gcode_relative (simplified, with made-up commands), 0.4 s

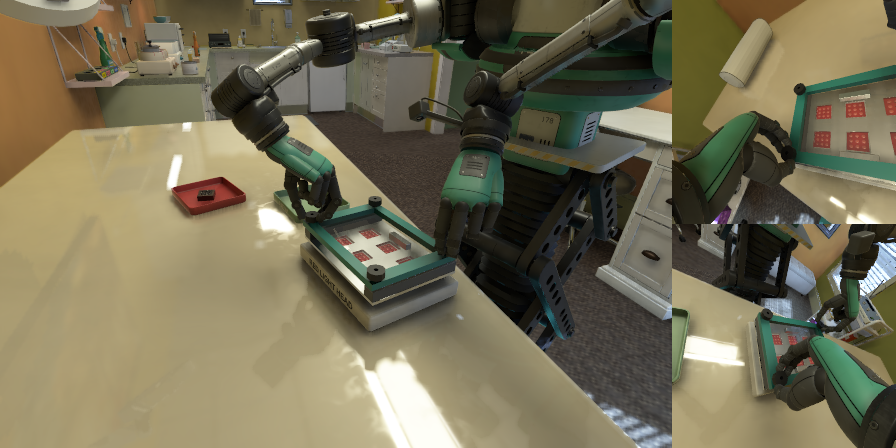R 484 -117 96, 1 0 -100, -74 67 -1, 17, tips 12 30 124, 23 61 124, 7 62 124, -9 40 58, -21 40 52. L 369 85 94, -1 0 -100, -87 -50 1, 16, tips 15 -31 124, 23 -63 124, 6 -61 123, -10 -42 56, -22 -41 51. Base. Camera 780 372 380, -51 -72 -47, -82 58 1

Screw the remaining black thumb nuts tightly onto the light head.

T1 G91 G1 X-0.6 Y0.1 Z0.1 A0.1 B0.0 C-18.3 S1.1
T1 M100 (index) 0.4 -0.4 1.0
T1 M100 (ring) -0.3 1.3 -0.9
T1 M100 (little) -0.4 1.0 -0.7
T2 G91 G1 X0.0 Y0.0 Z0.0 A0.0 B0.0 C0.0 S1.6
T2 M100 (little) -0.5 -1.3 -1.2
